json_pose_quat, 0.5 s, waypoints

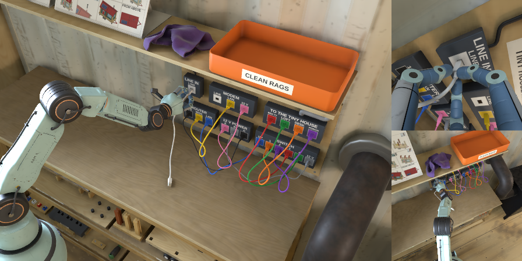R 709 -211 280, 98 2 -20, 13 -81 57, 12, tips 0 -16 145, 8 4 142, -15 8 146. Base. Camera -338 -902 1298, 61 38 -70, 52 -85 0
{"arm": {"position": [0.709, -0.211, 0.280], "rotation": [0.187, 0.735, 0.241, 0.606], "gripper": 0.012, "thumb": [0.000, -0.016, 0.145], "index": [0.008, 0.004, 0.142], "middle": [-0.015, 0.008, 0.146]}, "base": [0.000, 0.000, 0.000]}

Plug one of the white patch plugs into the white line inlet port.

{"arm": {"position": [0.705, -0.213, 0.278], "rotation": [0.200, 0.705, 0.233, 0.639], "gripper": 0.010, "thumb": [0.000, -0.015, 0.146], "index": [0.011, 0.005, 0.143], "middle": [-0.013, 0.008, 0.146]}}
